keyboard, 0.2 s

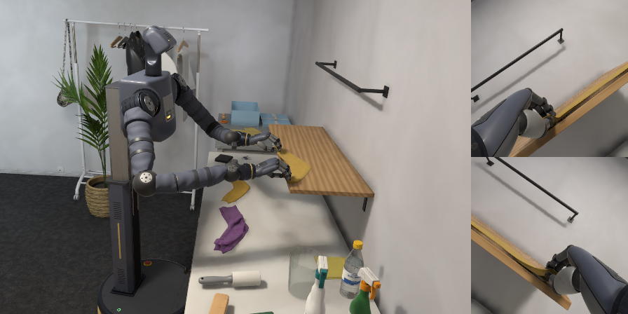R 232 602 1426, 80 58 16, 57 -81 12, 0, tips 16 50 120, 21 59 125, 4 54 124, -13 52 122, -27 54 110. L 230 602 1727, 80 58 -16, -57 81 12, 0, tips 14 -48 121, 22 -58 126, 3 -56 124, -13 -51 122, -27 -53 109. Base. Camera 1042, 2 35 94, 100 -6 0

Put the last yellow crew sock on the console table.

R> a3 r8 j1 L> a3 r8 j1
